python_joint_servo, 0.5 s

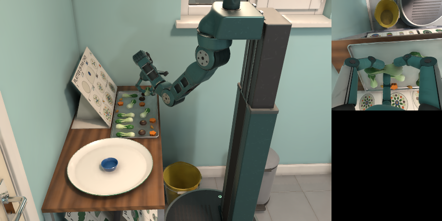R joints 50 32 89 -39 -104 -123, 331 -406 61, 0 0 -100, 55 84 0, 29, tips 0 -15 134, 22 13 136, -24 14 136. Torso joints 601. Base. Camera 300 1148 935, -3 -84 -54, -100 3 1
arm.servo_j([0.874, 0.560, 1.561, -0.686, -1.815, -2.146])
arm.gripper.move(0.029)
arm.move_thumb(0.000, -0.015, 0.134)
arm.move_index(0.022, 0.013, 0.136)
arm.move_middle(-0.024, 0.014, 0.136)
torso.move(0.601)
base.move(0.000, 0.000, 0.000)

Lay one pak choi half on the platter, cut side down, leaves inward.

arm.servo_j([0.741, 0.373, 1.841, -0.787, -1.881, -1.577])
arm.gripper.move(0.014)
arm.move_thumb(0.000, -0.015, 0.135)
arm.move_index(0.019, 0.011, 0.134)
arm.move_middle(-0.018, 0.011, 0.133)
